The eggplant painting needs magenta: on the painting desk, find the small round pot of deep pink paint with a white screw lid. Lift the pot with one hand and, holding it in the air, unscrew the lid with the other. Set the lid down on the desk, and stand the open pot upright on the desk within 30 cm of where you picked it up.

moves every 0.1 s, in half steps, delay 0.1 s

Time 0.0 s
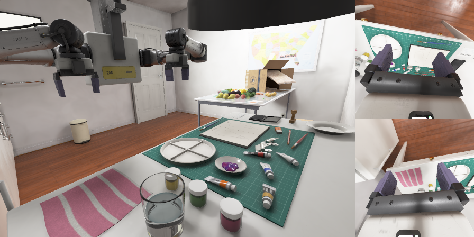C516 R416515389500600500569500572094e336479378 L499509446500600500569500572094e533473520

hold
B504500501
B513500504
B527500509
B541500514
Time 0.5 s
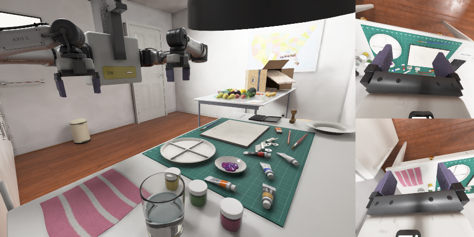C516 R419515387500600500569500573094e338479377 L501510445500600500569500573094e535473519

B552500517
B560499520
B565498521
B567497522
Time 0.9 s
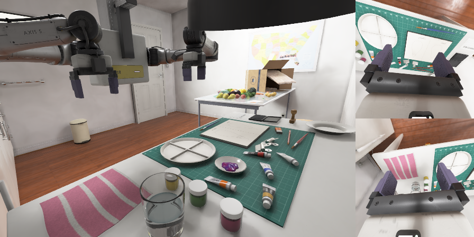C516 R441515373500600500565500576094e358479361 L521509435500600500565500576094e549473512

B565497521
B559496520
B551495517
B541496514
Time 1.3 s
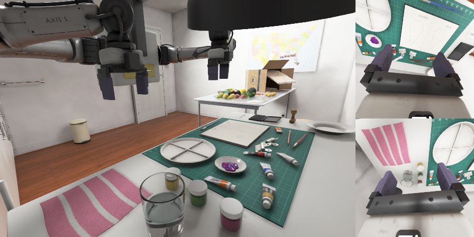C516 R468515357500600500560500580094e387479339 L544509423500600500560500580094e567473502

B529497510
B515498505
hold
hold
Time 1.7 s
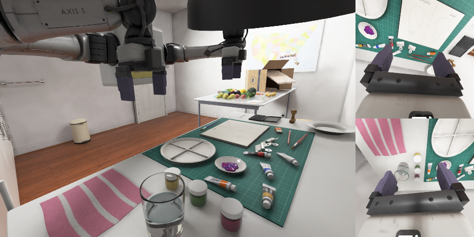C516 R479514350500600500558500581094e401479329 L554509418500600500558500581094e576473497

hold
hold
hold
hold
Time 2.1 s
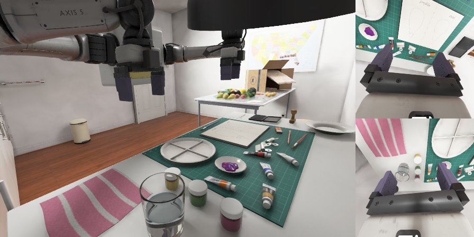C516 R478515351500600500558500581094e400479329 L553509419500600500558500581094e576473497

hold
hold
R504502498500502500466 L500500498498502500471
R520518490500510500500 L492504494486508496500
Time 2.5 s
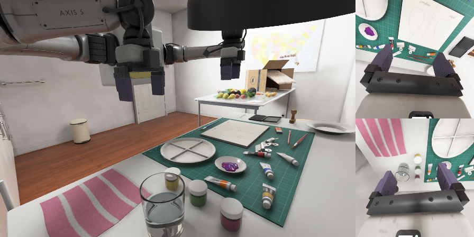C516 R478515351500600500558500581094e400479329 L553509419500600500558500581094e576473497

R538540479500518500500 L484510490474514490500
R557560467500522500500 L478514486468518489500
R571570459500524500500 L472516482468520489500
R579576455500524500500 L470516480466520489500
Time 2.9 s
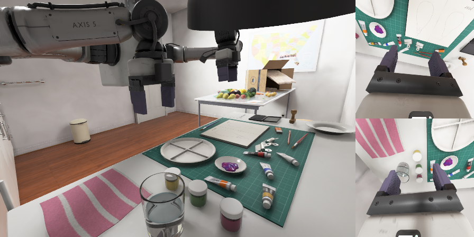C516 R487524346500600500568500573072e406483328 L549512417505598482567510574068e577476500

R579578455498524500500 L468516481466520489500
R579578455498524498500 L468518483466520489500
R579576455498524498500e572530509 L468518483466520489500
R577574449500522500500 L468516481466520489500
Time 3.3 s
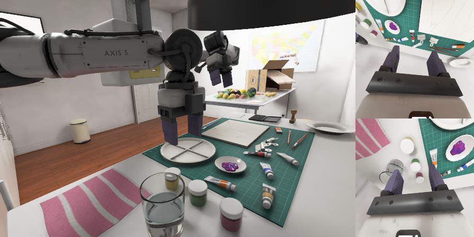C516 R503539337500600500580500560060e420490329 L543515413509590458578520560065e577481503

R575570441500522500500 L466514481466520487500
R567562425498524498500 L466514481468520487500
R557548415498524498500 L466516483468520489500
R537528419498524498500 L466516483466520489500
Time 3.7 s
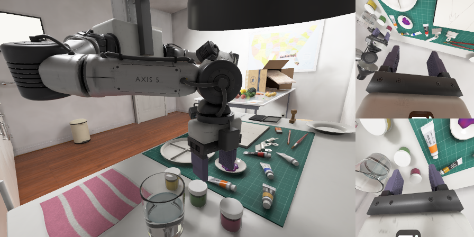C516 R518553324500600500589500546060e436496332 L536518409510577437587524543065e576489505

R521510436498522498500 L468514485468518491500
R507500462498514500500 L478508490480512494500
R502498484500506500500 L492504496492506498500
L500500500
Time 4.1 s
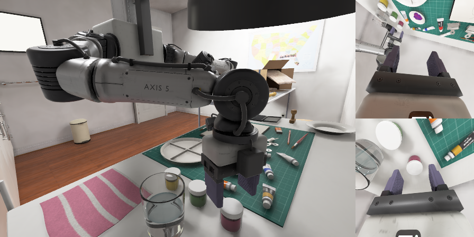C516 R522556313499600500594500535060e444498335 L530520406507564423592525529065e575498508

hold
hold
L500500500
R500510498
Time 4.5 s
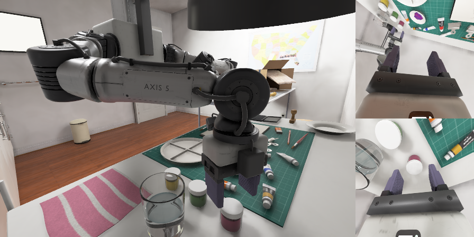C516 R522556313500600500594500535060e444498335 L530520406506564423593525528065e575498508

R500530496
R500540496
R500534498
R500520498
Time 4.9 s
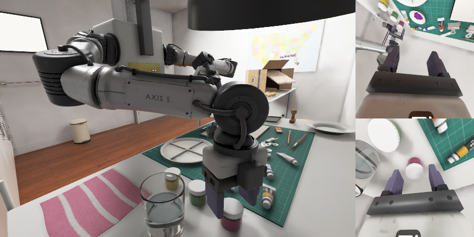C516 R522561312500600500594500535060e445500336 L530520406506564423593525528065e575498508

hold
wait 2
R502498500500500500460
R500500500500500500460
R500500500500500500460
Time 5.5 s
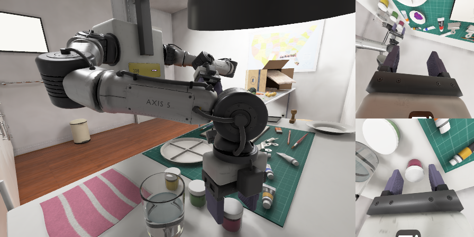C516 R522563312500600500594500535060e446501337 L530520406506564423593525528065e575498508

hold
R500500500500500500460
R500500500500500500460
R500500500500500500490
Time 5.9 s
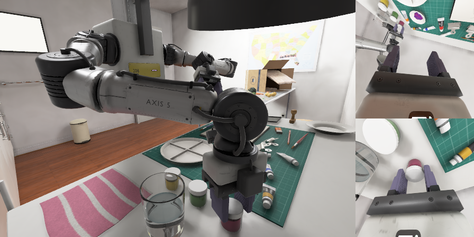C516 R522563312500600500594500535040e446501337 L530520406506564423593525528065e575498508

R500500500500500500490
R500500500500500500490
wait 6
R500484500 L492502492490506496500e498508502
R500468502500502500500 L484506484480512492500e494522504
R502448504500508500500e490472490 L474512478476514490500
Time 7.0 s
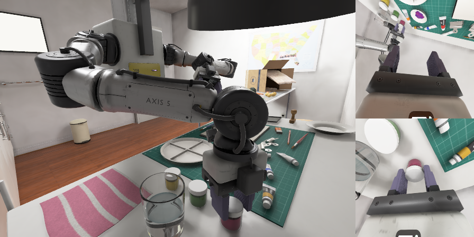C516 R522561312500600500594500535040e446501337 L530521405505560420594525525065e575498508

R502442516500516500500e490470488 L470514474474514490500
R509450550500520500500 L466514473474516490500
R515472586500520500500 L466514473474516490500
R514484610500520500500 L466516475476514492500
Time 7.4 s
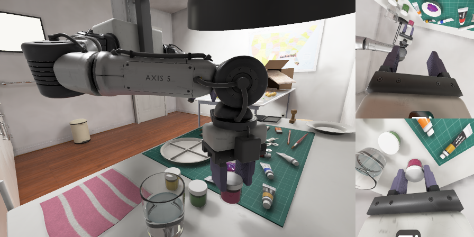C516 R523551319500600500597500524040e443496335 L523523400500545411597521510065e572507507

R506482612500520500500 L468516477476514492500
R486466600502520500500 L466514475474516490500
R467452591502520500500e472486488 L468514473474516490500
R455444587502522500500e468480487 L468514473474514492500
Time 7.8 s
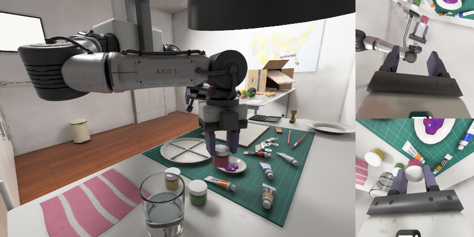C516 R522546340500600500599500510040e442497334 L516526394492529405599515497065e567517506

R453442587500522502500e474478488 L466514475474514492500
R453440587500520502500e482484492 L466516477476514490500
R453440587502520500500e486486494 L468514477476514490500
R453440585502520500500e492488496 L472510478474514492500
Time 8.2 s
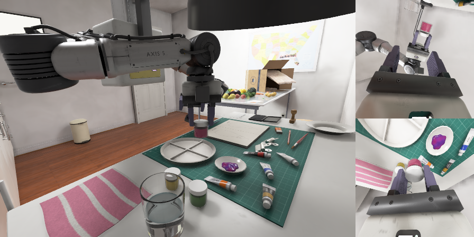C516 R513534358500600499600500495040e436493332 L510529389484512402599507484065e560528504

R455442583502520502500e500482496 L476508480476514492500
R463452569500520502500 L480506470486510494500
R473464550500520500500 L485502454
R486480526 L487498444
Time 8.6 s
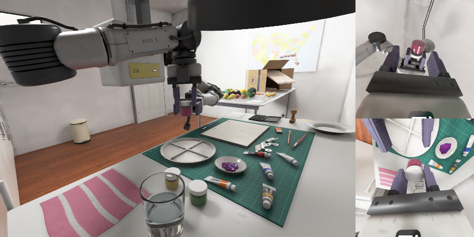C516 R504523374500600499598500481040e436490331 L505531384476500403597500476065e553536502

R494492508502506500500 L487498448
L489500462
L494500474
hold
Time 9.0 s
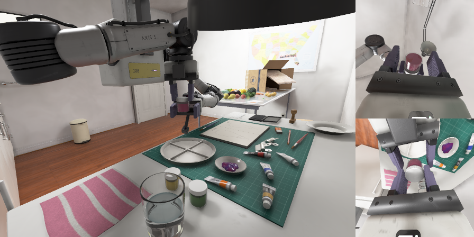C516 R503522376500600500597500477040e436490331 L502531374476500403597500476065e550536493

L500500496
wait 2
L500500500
L500500500500500500460
L500500500500500500460
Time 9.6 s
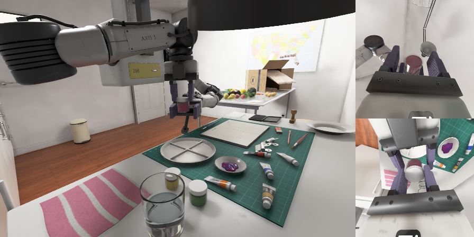C516 R503522376500600500597500477040e436490331 L502531373476500403597500476065e549536491

L500500500500500500460
L500500500500500500460
L500500500500500500460
L500500500500500500460
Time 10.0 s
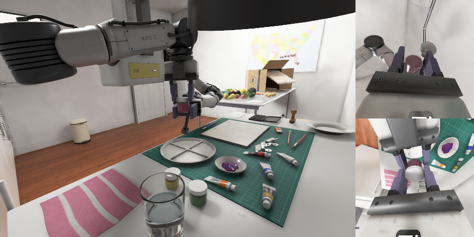C516 R503522376500600500597500477040e436490331 L502531373476500403597500476040e549536491

L500500500500500500490
L500500500500500500490
R500498500500492500500 L500500500500500500490
R502498500500454500500
R500498500500410500500
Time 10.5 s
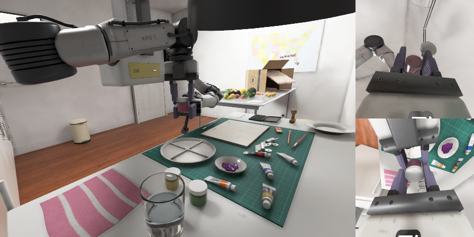C516 R503522376500600500598500478040e436490331 L502531373476500403597500476039e549537491

R500498500500384500500
R500498500500380500500
R502498500500382500500
R500498500500384500500e500488498
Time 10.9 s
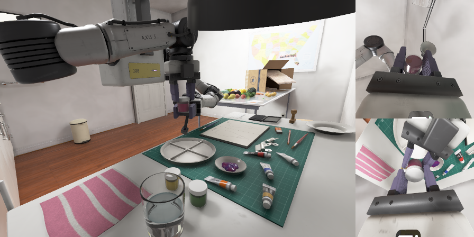C516 R503521376500600500588500547040e436489331 L502531373476500403597500476039e549537491

R500498500500382500500
R500498500500382500500
R500498500500382500500
R500498500500384500500
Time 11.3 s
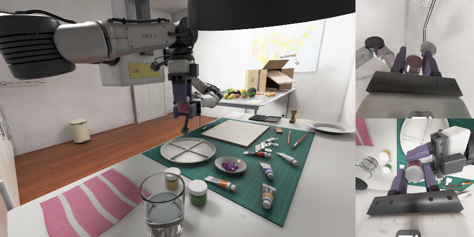C516 R503521376500600500525500597040e436487331 L502531373476500403597500476039e549536491

R500498500500384500500
R500498500500382500500e498492498
R500498500500382500500
R500498500500382500500
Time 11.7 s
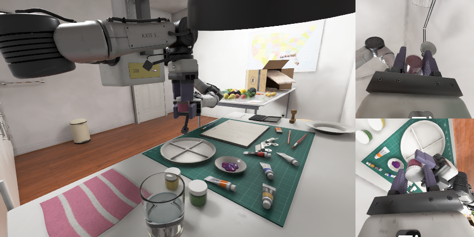C516 R503521376500600500446500584040e436487331 L502531373476500403597500476039e549536491

R500498500500382500500
R500498500500382500500e496490496
R500498498500382500500
R500498498500384500500
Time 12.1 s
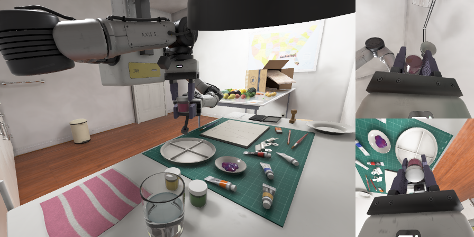C516 R503521376500600500401500517040e436485330 L502531373476500403597500476039e549536491

R500498500500384500500
R500498500500382500500
R500498500500382500500
R502498500500382500500e502494500 L500500500
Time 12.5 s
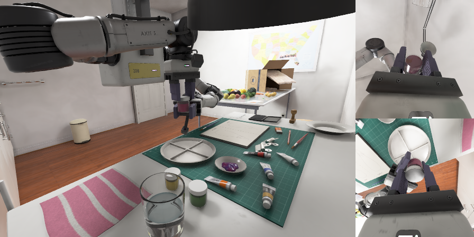C516 R503521376500600500421500439040e436485330 L502531373476500403597500476039e549536491

R502498500500384500500
R500498500500390500500
R500494500500428500500
R500488500
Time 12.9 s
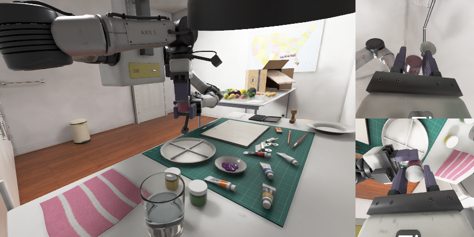C516 R503521376500600500490500401040e436484330 L502531373476500403597500476039e549537491

hold
R500496500500500500500
hold
hold
R492486498500510500500
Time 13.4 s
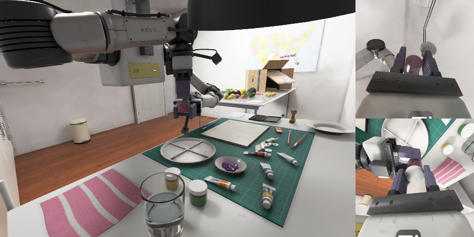C516 R503519376500600500503500400040e436483330 L502531373476500403597500476039e549536491

R482474494500520500500
R456476489500526500500
R432492483500528500500
R416518481500528500500e406496490
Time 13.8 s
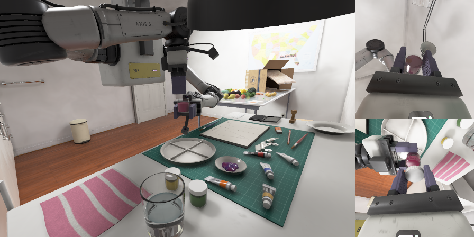C516 R499515375500600500491500400040e432481329 L502531373476500403597500476039e549536491

R414544481500526502500
R424570483502526502500
R438586485502526500500
R446594487500526500500
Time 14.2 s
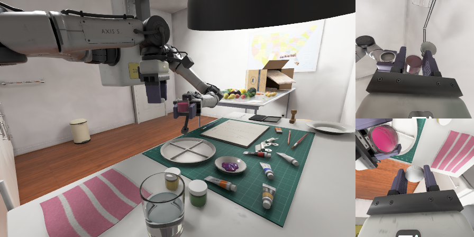C516 R482523371500600500472500404040e413483328 L502531373476500403597500476039e549536491

R450596489498526500500
R450596489500526500500
R452598489500526500500
R458600489500526500500
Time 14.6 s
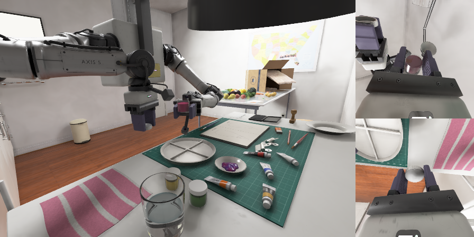C516 R472543368500600500455500411040e399489330 L502531373476500403597500476039e549536491

R468600493500526500500
R482586496500524500500
R492566498500524500500
R498546498498526500500
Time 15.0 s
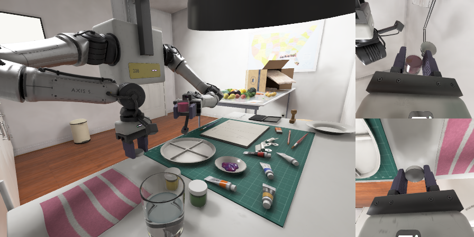C516 R465563366500600501439500421040e393495333 L502531373476500403597500476039e549536491

R500532500500526500500
R500522500500516500500
R500516500500506500516
hold
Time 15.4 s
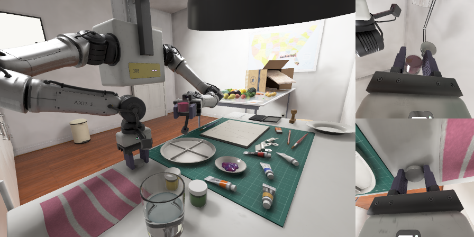C516 R464571366500600500427500431040e394498333 L502531373476500403597500476039e549536491

hold
hold
hold
hold
